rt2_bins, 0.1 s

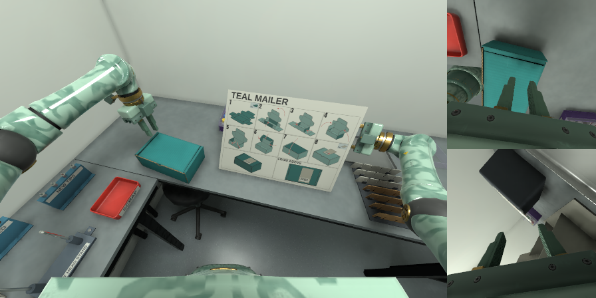R 579 -445 106, 59 77 -25, -55 16 -82, 59. L 560 269 135, -5 -12 -99, 93 -37 0, 24. Base. Head 0 50. Camera 136 0 530, 64 0 -77, 0 -100 0

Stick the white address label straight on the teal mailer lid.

0 135 138 125 128 128 128 118 128 128 128 128 128 128 200 128 128 128 128 128
